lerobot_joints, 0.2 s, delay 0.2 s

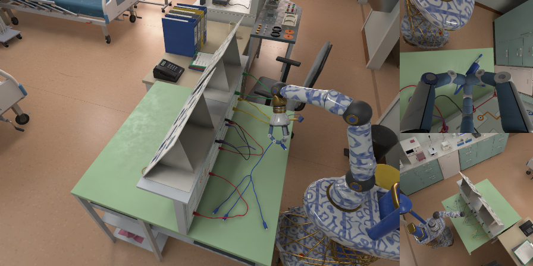R joints 23 21 -2 88 24 102 -84, 420 -54 266, -28 55 -79, 58 75 32, 0, tips 0 -9 133, 8 2 130, -4 6 134. Torso joints 468. Base. Camera 537 767 1185, 22 -62 -75, -94 -33 0
{"j1.pos": 22.6, "j2.pos": 20.7, "j3.pos": -2.0, "j4.pos": 87.6, "j5.pos": 23.8, "j6.pos": 102.5, "j7.pos": -83.9, "grip.pos": 0, "thumb_x.pos": 0.0, "thumb_y.pos": -8.8, "thumb_z.pos": 132.6, "index_x.pos": 8.2, "index_y.pos": 2.0, "index_z.pos": 129.8, "middle_x.pos": -3.7, "middle_y.pos": 5.7, "middle_z.pos": 133.9, "t1.pos": 468.1, "forward.pos": 0.0, "left.pos": 0.0, "turn_left.pos": 0.0}

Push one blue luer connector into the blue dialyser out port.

{"j1.pos": 25.4, "j2.pos": 13.8, "j3.pos": -5.8, "j4.pos": 88.3, "j5.pos": 32.8, "j6.pos": 102.6, "j7.pos": -67.8, "grip.pos": 0, "thumb_x.pos": 0.0, "thumb_y.pos": 3.7, "thumb_z.pos": 123.1, "index_x.pos": -4.3, "index_y.pos": -2.5, "index_z.pos": 120.3, "middle_x.pos": 13.4, "middle_y.pos": -7.8, "middle_z.pos": 116.9, "t1.pos": 468.1, "forward.pos": 0.1, "left.pos": 0.0, "turn_left.pos": 0.0}
